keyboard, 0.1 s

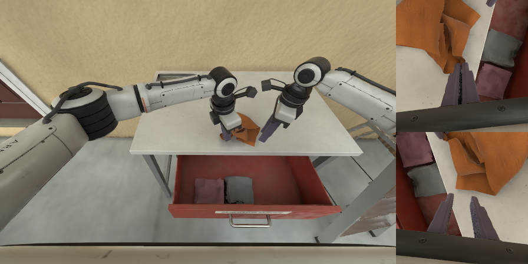R 251 461 348, -11 99 0, 44 5 90, 33. L 113 479 350, 20 98 5, 36 -3 -93, 2. Base. Head 0 52. Camera 1327, 0 79 62, 100 0 0

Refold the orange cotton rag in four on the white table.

R> a3 f1 w1 L> a8 r1 e1 z3
